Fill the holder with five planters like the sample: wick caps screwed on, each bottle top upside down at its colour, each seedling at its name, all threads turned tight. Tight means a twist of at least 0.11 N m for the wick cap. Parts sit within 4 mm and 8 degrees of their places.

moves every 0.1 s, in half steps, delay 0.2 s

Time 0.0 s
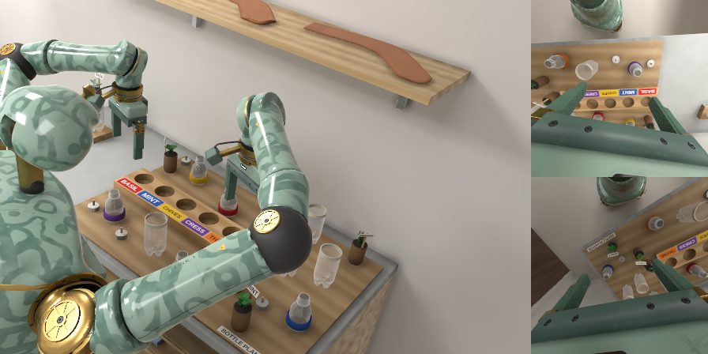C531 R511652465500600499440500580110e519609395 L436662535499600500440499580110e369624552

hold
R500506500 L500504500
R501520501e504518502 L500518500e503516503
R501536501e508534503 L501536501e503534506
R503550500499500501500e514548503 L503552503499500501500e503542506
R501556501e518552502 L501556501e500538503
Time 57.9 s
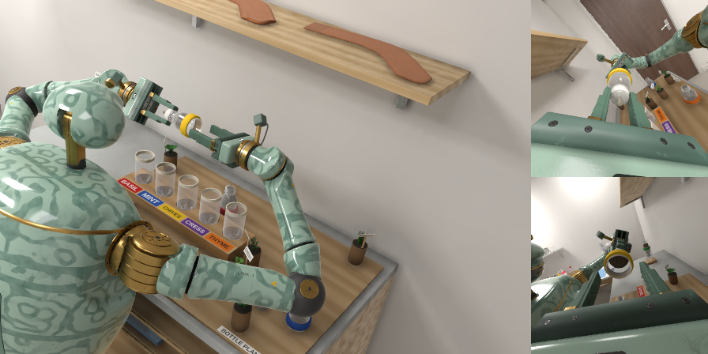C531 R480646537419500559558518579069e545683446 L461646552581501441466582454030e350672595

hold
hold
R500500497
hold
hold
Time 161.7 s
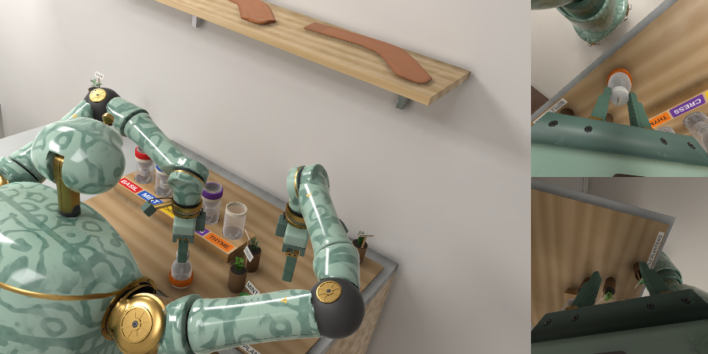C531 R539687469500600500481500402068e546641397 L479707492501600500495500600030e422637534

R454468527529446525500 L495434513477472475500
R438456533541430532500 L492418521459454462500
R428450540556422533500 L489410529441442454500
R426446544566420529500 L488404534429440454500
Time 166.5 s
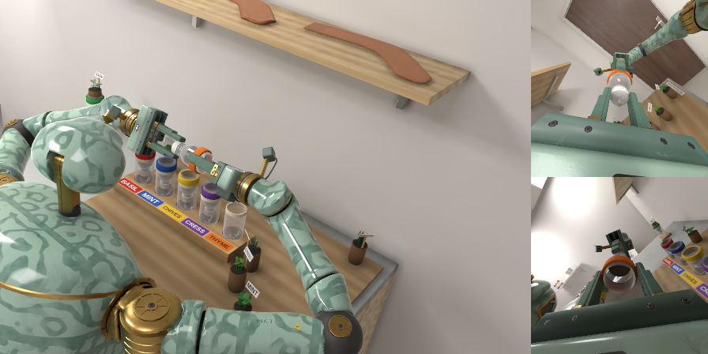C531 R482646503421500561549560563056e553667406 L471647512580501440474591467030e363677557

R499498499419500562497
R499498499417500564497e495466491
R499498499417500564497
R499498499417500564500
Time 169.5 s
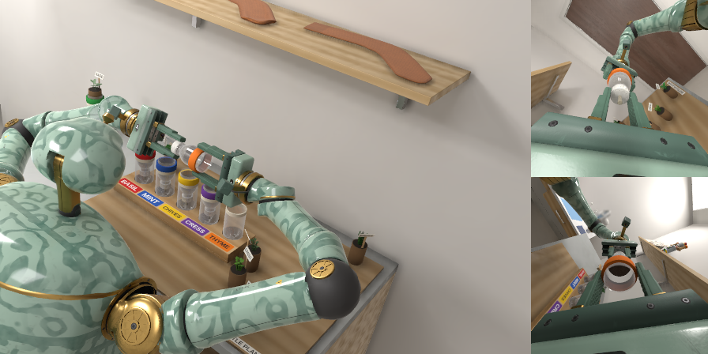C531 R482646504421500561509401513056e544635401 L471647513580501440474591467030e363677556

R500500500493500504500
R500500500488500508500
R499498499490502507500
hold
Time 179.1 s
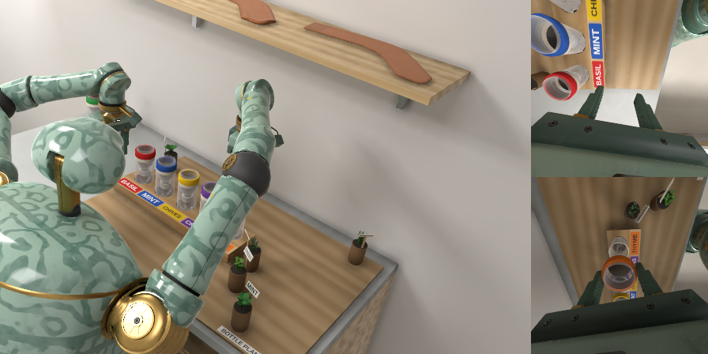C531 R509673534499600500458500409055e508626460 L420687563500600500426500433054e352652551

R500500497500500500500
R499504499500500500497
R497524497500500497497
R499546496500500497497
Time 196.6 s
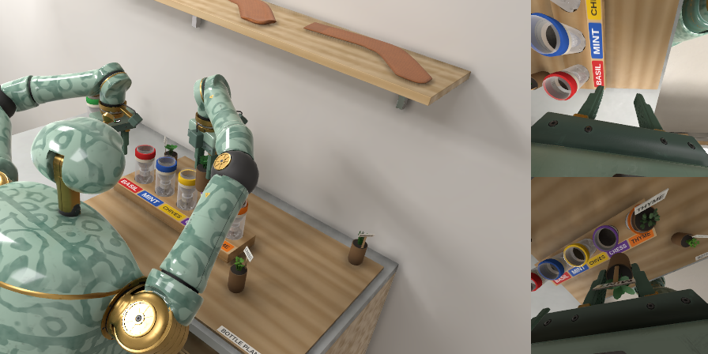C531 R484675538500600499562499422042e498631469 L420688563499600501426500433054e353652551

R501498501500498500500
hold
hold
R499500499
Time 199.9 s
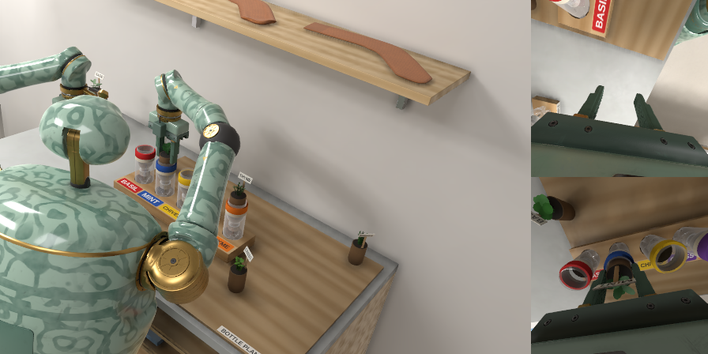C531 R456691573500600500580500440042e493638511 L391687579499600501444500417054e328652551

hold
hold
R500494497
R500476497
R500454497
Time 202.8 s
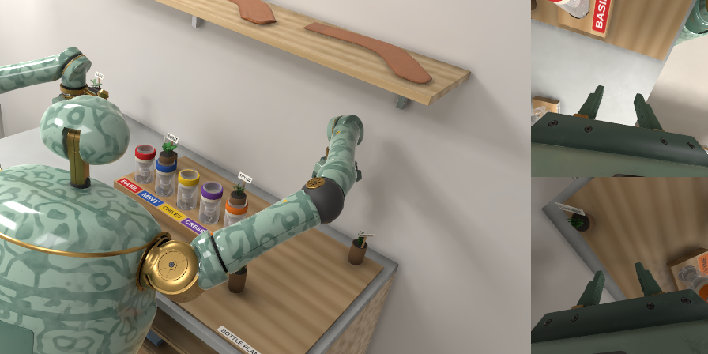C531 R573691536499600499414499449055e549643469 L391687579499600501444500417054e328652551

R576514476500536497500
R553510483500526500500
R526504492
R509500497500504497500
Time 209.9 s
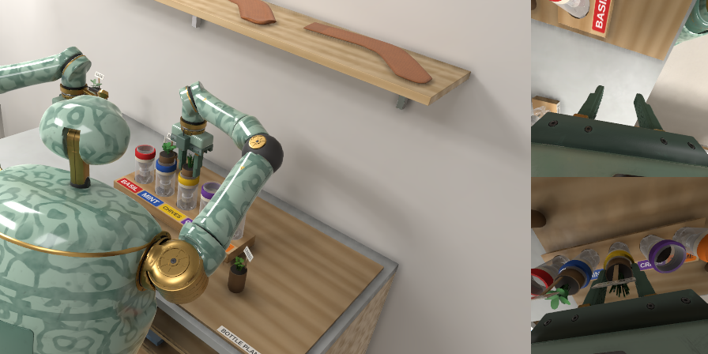C531 R474691560500600499581500441042e517637502 L391687579499600501444500417054e328652551

hold
hold
R500494497 L500498500500496500500
R501480499 L503500506500480500500
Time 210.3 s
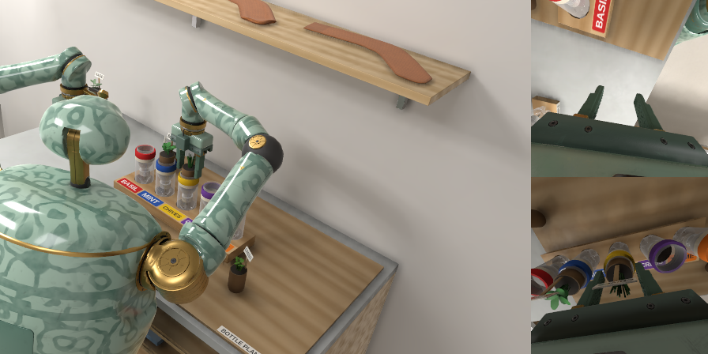C531 R473691559500600499581500441055e517637502 L391687579499600501444500417054e328652551

R500458500 L507502513500460500500
R500428497 L511504523500434500500
R505410490 L512504530500414500500
R520422460 L514504533501402499500
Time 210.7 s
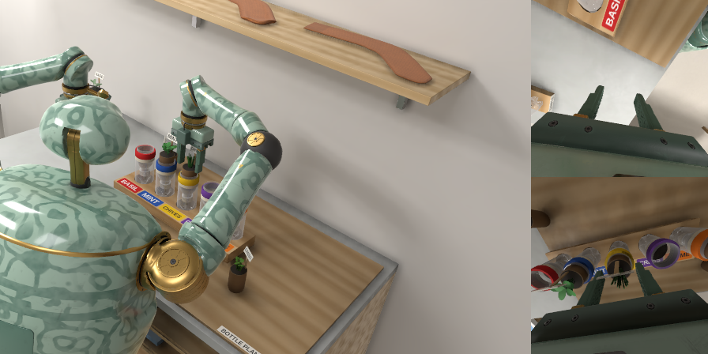C531 R474683560500600499581500441055e515633500 L392688582499600500470500405054e330653553

R539448428 L516506534501400499500
R554474406 L519506535500398500500
R557492397 L519506535500398500500
R557498394 L516506534501396501500
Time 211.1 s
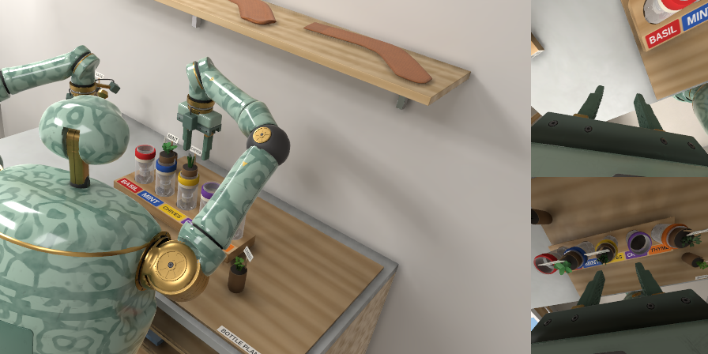C531 R479671549500600500581500441055e519626493 L395689589500600500533500406054e334654556

R559498393e568500406 L514506536501396501500
R557500397 L516504534501398499500
R550502407 L516504534501398499500
R539502428 L514506536500398500500
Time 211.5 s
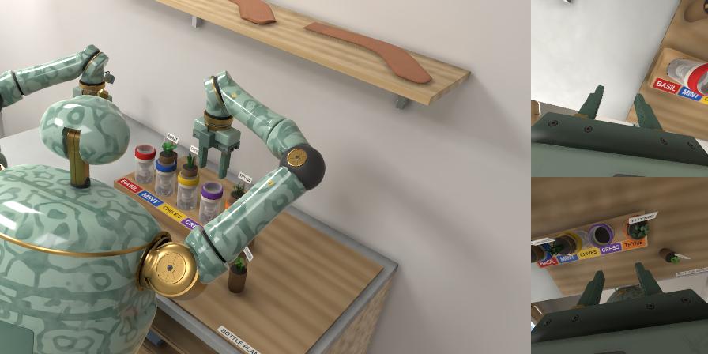C531 R493670525499600500581501441055e538626469 L399691598499600500593501463054e342657560

R526500451 L516506537501398501500
R514500474 L516506537501396501500e534496510
L516506534500396500500
L516504534501398499500e532498508
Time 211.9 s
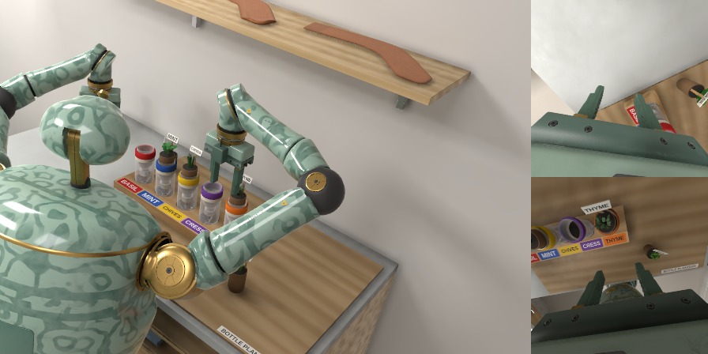C531 R499670514499600500581500441055e544629460 L402692605499600500596501528054e347659563

L514508536501398499500e532502508
L514506536501398501500e535498505
L516504534501398501500e542500507
L516504534501400499500e544498508
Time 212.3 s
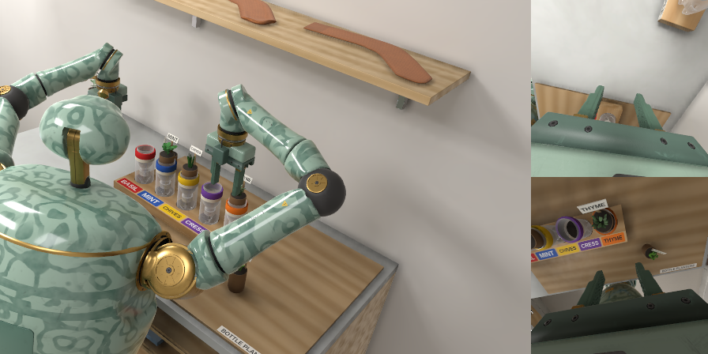C531 R499671514500600499581500441055e544629459 L405693613499600500550500587054e354659564

L514504533501406499500e539498504
L510504526500424500500
L509502519500446500500
L505500509503472500500
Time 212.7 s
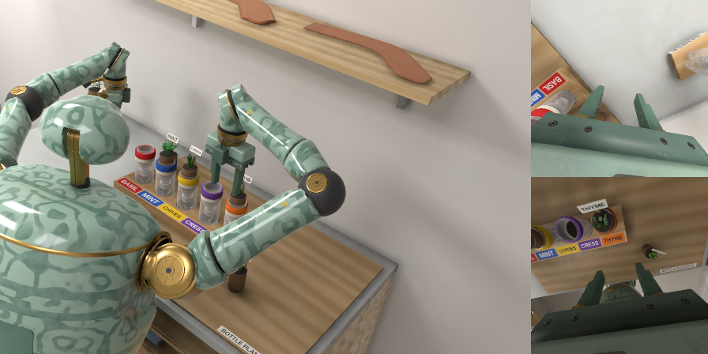C531 R499671514500600499581500441055e544629459 L408695620499600500481499598054e364658566

hold
L499498499500500500500
hold
hold
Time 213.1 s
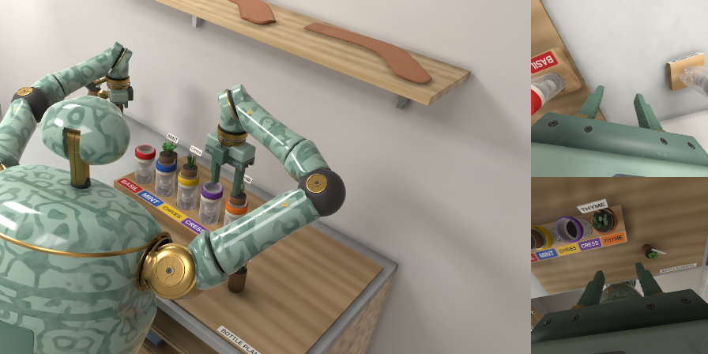C531 R499671514500600499581500441055e544629459 L409695622499600501464498593054e367658566

B500500499
B500500489
B499500472
B499500455
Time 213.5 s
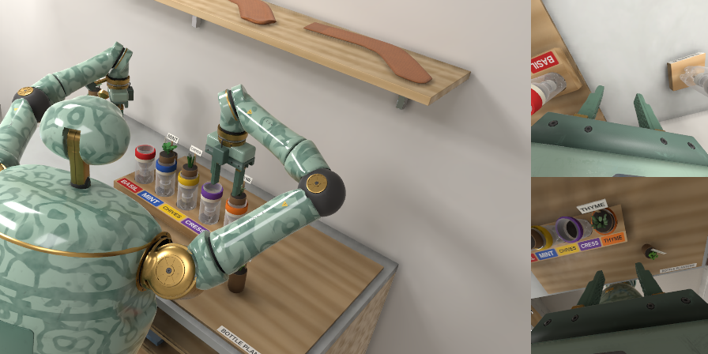C531 R499671514500600499580500441055e544629459 L409695622499600501464499593054e368658566

B499500443
B499500441
B499501445
B499501459
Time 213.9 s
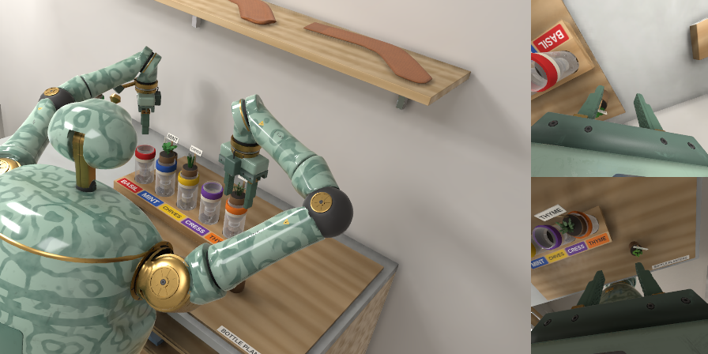C531 R510671499499600499570500429055e545629437 L439695620499600501480499598054e389658572

B500500477
hold
hold
hold
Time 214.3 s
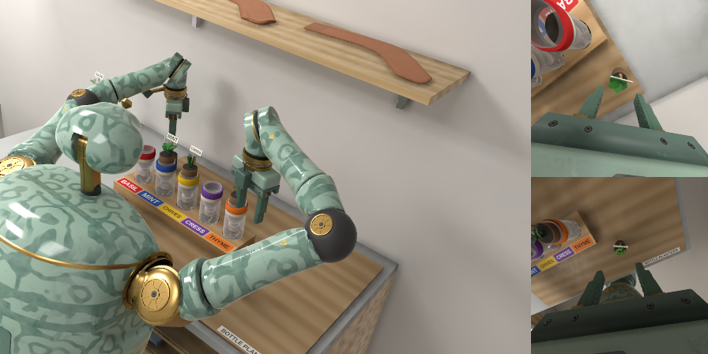C531 R514671491499600500564500423055e545629427 L453695618499600501488499599054e399658573

hold
hold
hold
L499502499
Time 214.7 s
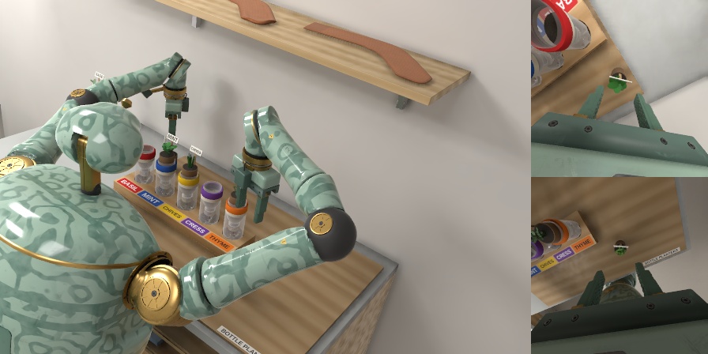C531 R514671491499600499564500423055e545629427 L452695618499600501488499599054e399658574

L499520496
L502544493
L500570494
L499580499
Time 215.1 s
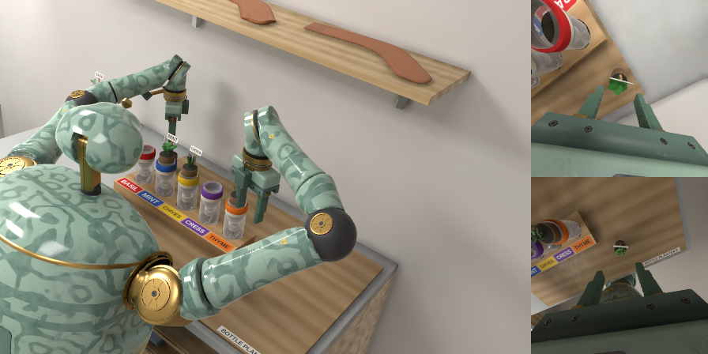C531 R514671491499600499564500423055e545629427 L452698617499600501488499599054e398659574

L499572499
L499550499
L499526499
hold
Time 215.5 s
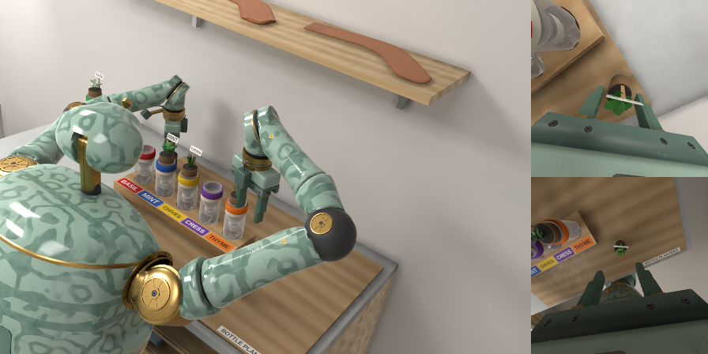C531 R514671491499600499564500423055e545629427 L452713617499600501488499599054e395669576

hold
L500498500500500500497
hold
L500498497500500500497
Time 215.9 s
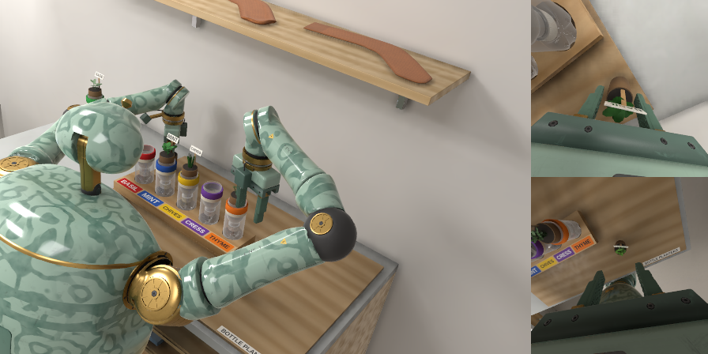C531 R514671491499600499564500423055e545629427 L452715617499600501488499599053e394671576

hold
L499498499500500500497
hold
L500498500500500500497
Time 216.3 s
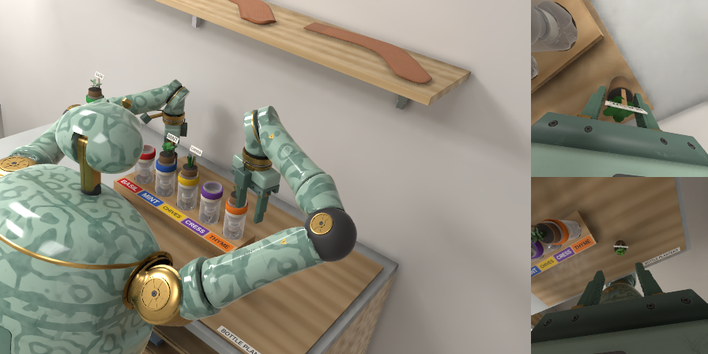C531 R514671491499600499564500423055e545629427 L452715617499600501488499599045e395671576

hold
L500498500501500499497
hold
hold
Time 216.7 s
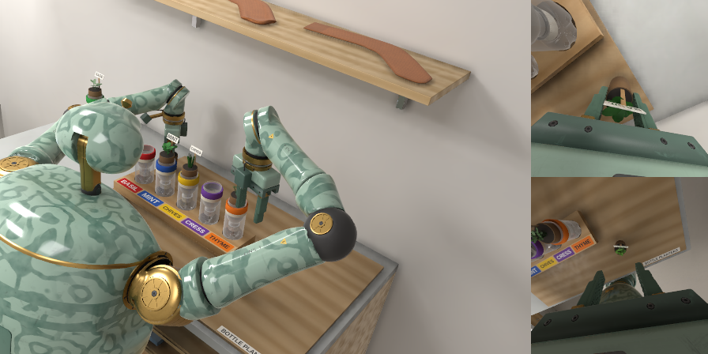C531 R514671491499600499564500423055e545629427 L452715617499600501488499599042e395671576

hold
L499478499
L499452499
L499418499
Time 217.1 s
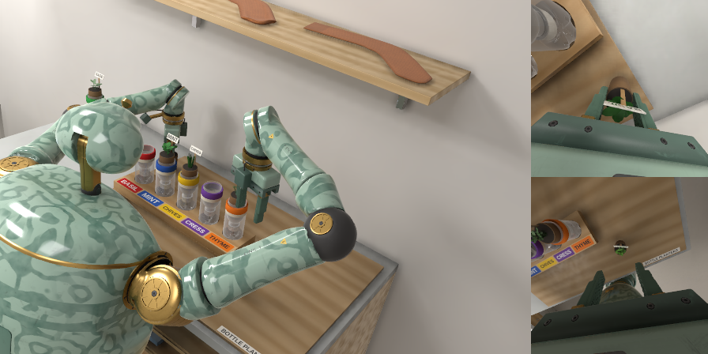C531 R514671491499600499564500423055e545629427 L452715617499600501488499599042e394671576

L499396496499504501500
L496388487500526500500
L494394476500552500500
L487420466500578500500
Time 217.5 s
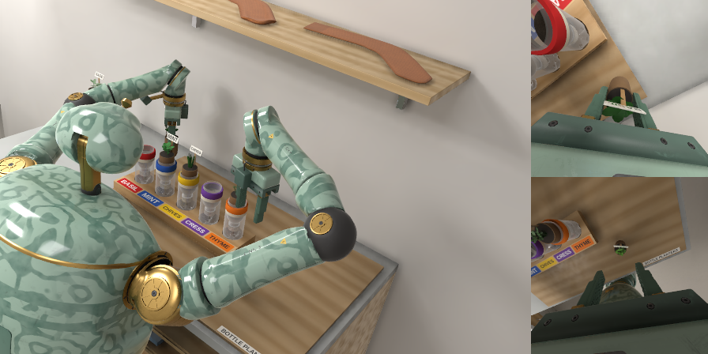C531 R514671491499600499564500423055e545629427 L452697617499600501491499600042e396662575

L484446457500596500500
L482464454500602500500
L482466454500604500500
L480470453500604500500
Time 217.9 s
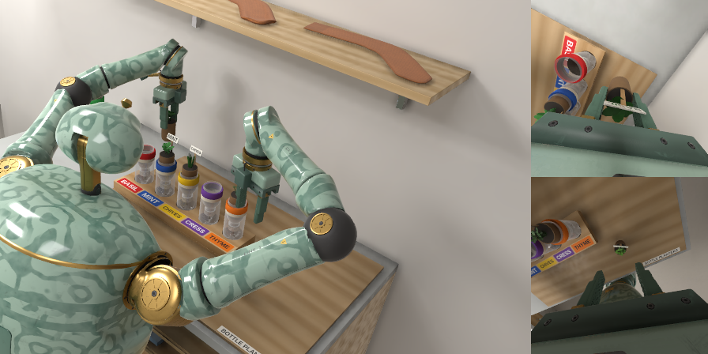C531 R514671491499600499564500423055e545629427 L449681608500600501557499582042e391648572

L476476451500606500500
L472482452500604500500
L469486452500604500500
L468490454499602501500
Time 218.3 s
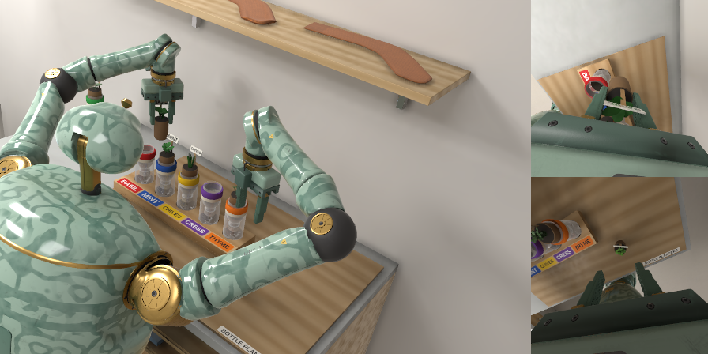C531 R514671491499600499564500423055e545629427 L446677599500600501596500529042e384644571

L469494455500594503500
L476496465500576500500
L482498475500552500500
L491498487500526500500
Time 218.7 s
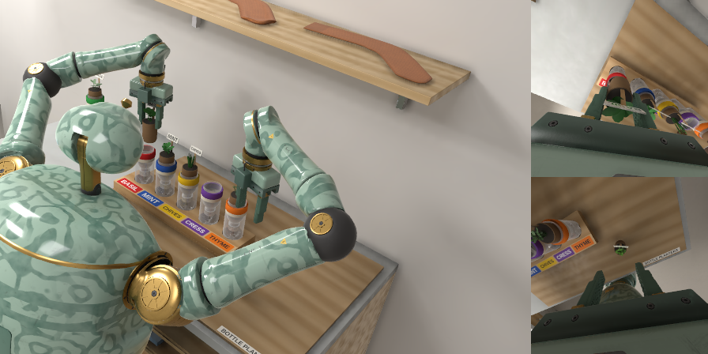C531 R514671491499600499564500423055e545629427 L439675590499600501591501459042e375641569

L496498496
hold
L500500500499500501500
hold
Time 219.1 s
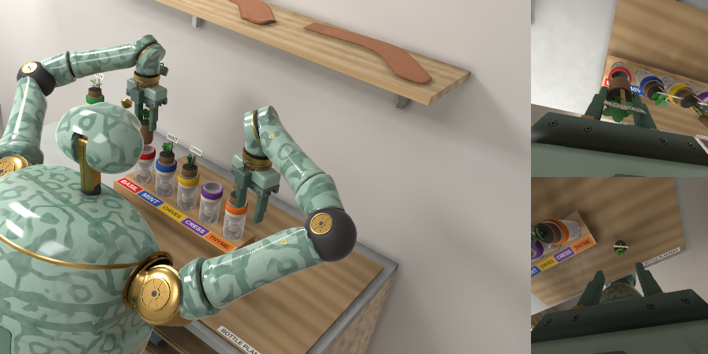C531 R514671491499600499564500423055e545629427 L438675587500600501583501444042e371641569

hold
L500518500
L500540500
L500554500
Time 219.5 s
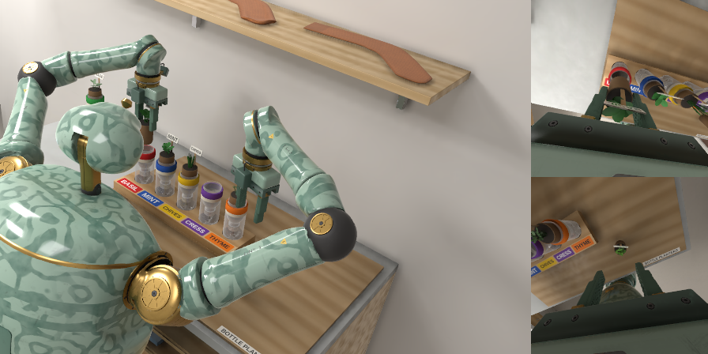C531 R514671491499600499564500423055e545629427 L438676587499600500583501444042e372642569

L500556500501500499500
L499552499
L499540499
L500522500
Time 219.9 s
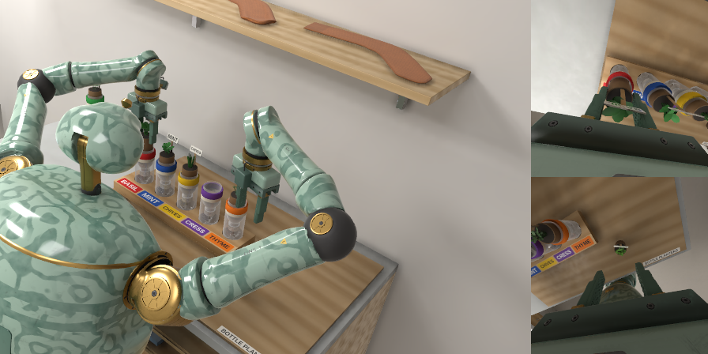C531 R514671491499600499564500423055e545629427 L438687588499600501582501443042e370647571

hold
hold
L499500499499500499513
hold
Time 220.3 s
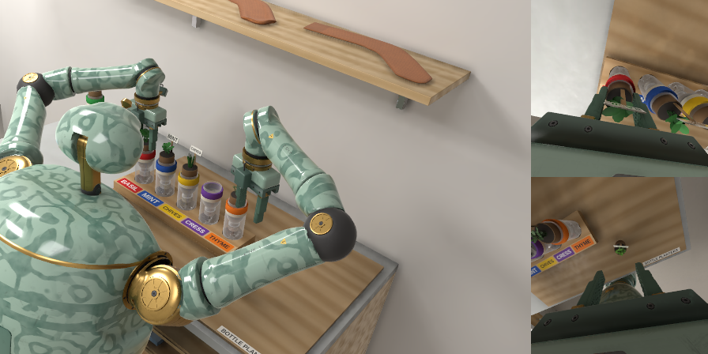C531 R514671491499600499564500423055e545629427 L438691588500600501583501444042e369650572

hold
R499512499500506500500 L500484497
R497536497500514500500 L500462497
R499568496500524500500 L500434500
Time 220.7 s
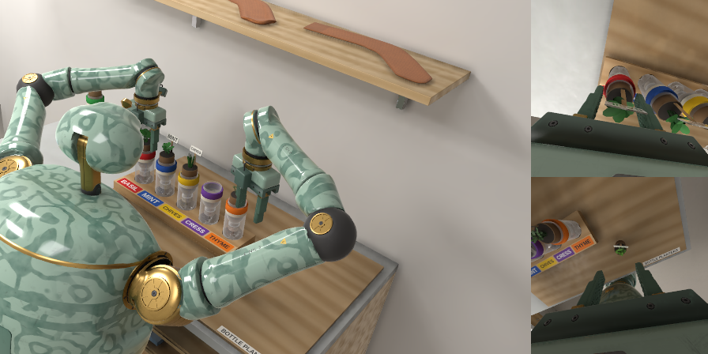C531 R514672491499600499563500422055e545629427 L438690587500600501583500444055e369650572

R497594494500534500500 L500406500501500501515
R496594496500534500500 L499404499
R496572496500528500500 L499424499
R497542497500516500500 L499456499
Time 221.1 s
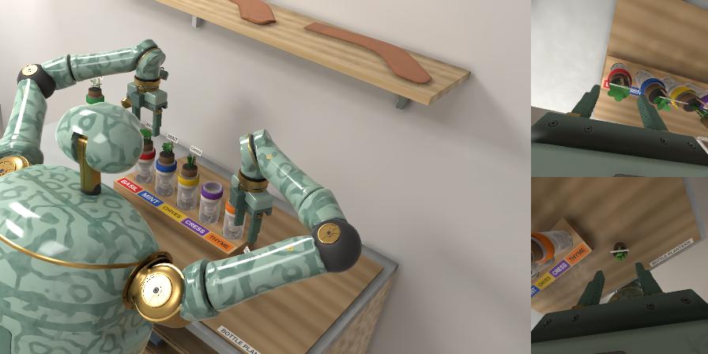C531 R513687491499600499547499412055e549635428 L438675588500600501583501444070e371643569

R499516499
R499502499500502500500 L499496499
hold
hold
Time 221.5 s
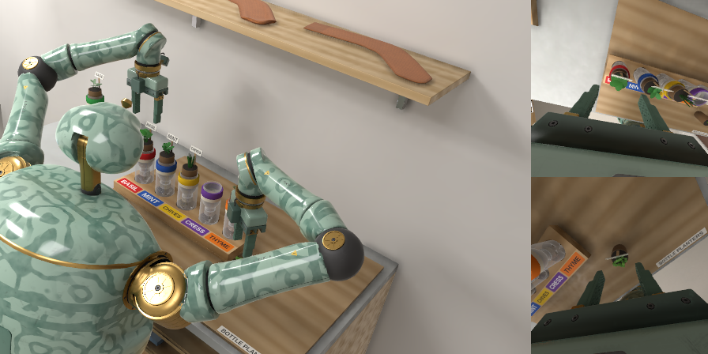C531 R513695490499600499538499408055e551641429 L438667588500600501583501444070e373637567

R499514499 L500500500
R499536499
R500560500503500500500e508522503
R501578499
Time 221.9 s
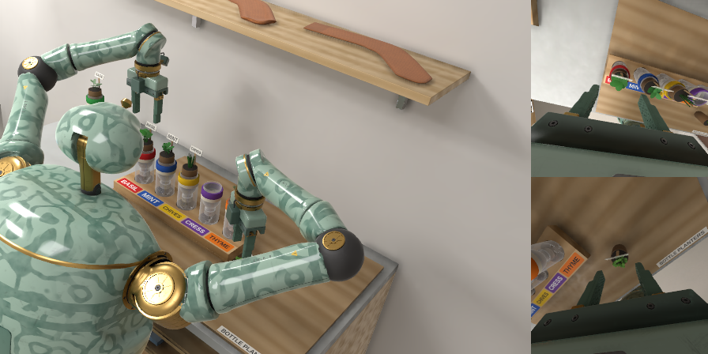C531 R513697490499600499538499407055e551641429 L438667588500600501583501444070e373636567

R499574499
R499558499
R499536499
R499514499
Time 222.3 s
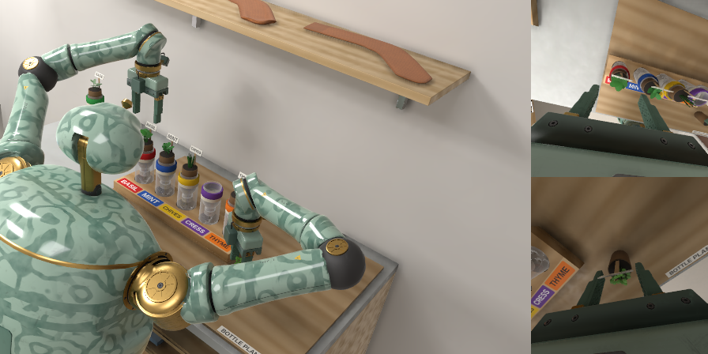C531 R513712490499600500538500407055e554647431 L438667588500600501583501444070e373637567

hold
R499498499500500500497
R500500500500500500496
R500500500
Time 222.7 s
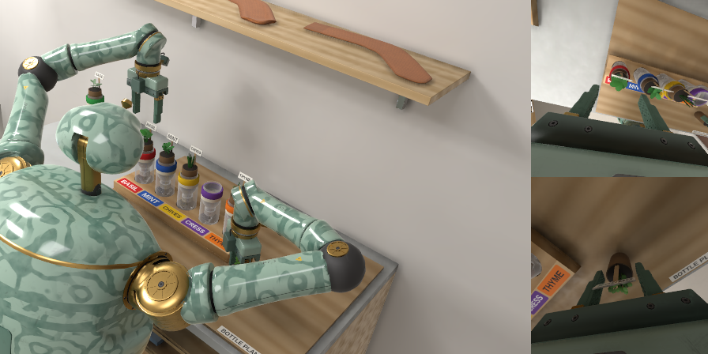C531 R513715490499600500538500407055e554650431 L438667588500600501583501444070e373637567

R499498499500500500497
R499498499
R500498500500500500497
hold
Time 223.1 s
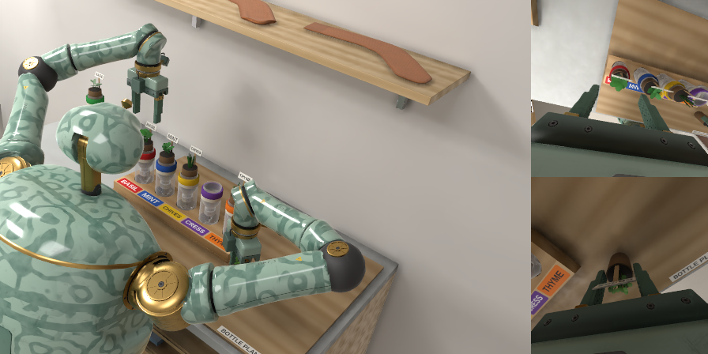C531 R513715490499600500538500407048e554650431 L438667588500600501583501444070e373637567

R499500499500500500497
hold
R499500499500500500497
hold
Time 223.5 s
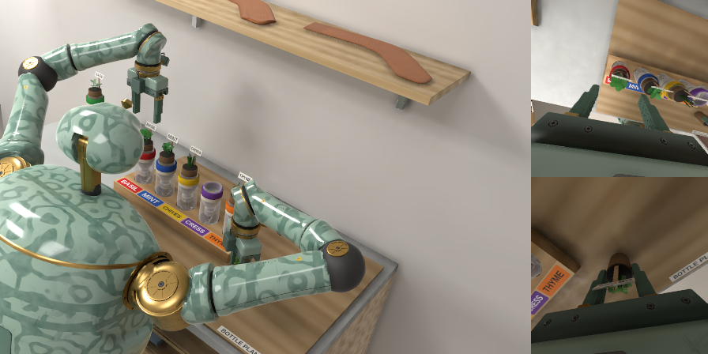C531 R513715490499600500538500407043e554650431 L438667588500600501583501444070e373637567

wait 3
R497480503500498500500
R488460508500496500500
R470438523500490500500
R452422537500484500500
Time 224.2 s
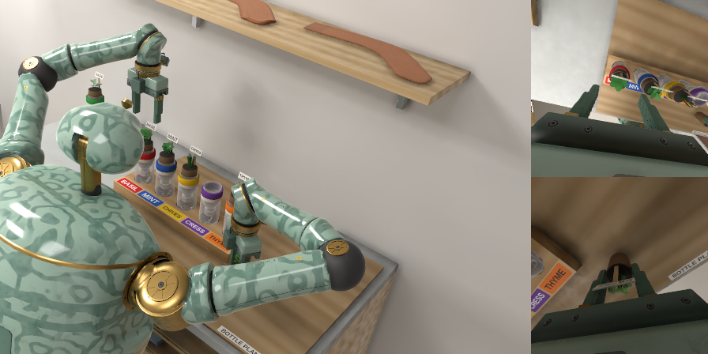C531 R513713491499600500539500408042e554649432 L438668588500600501583501444070e373637567

R440412548500482500500
R436412552500480500500
R435412553500478500500
R436414557500478500500
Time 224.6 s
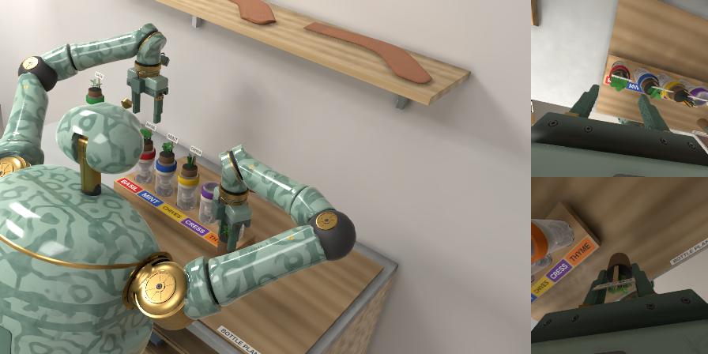C531 R502696499500600499549500413042e549640441 L438668588500600501583501444070e373637567

R445424573500478500500
R457436589501476501500
R480456604501476501500
R499476613503476500500
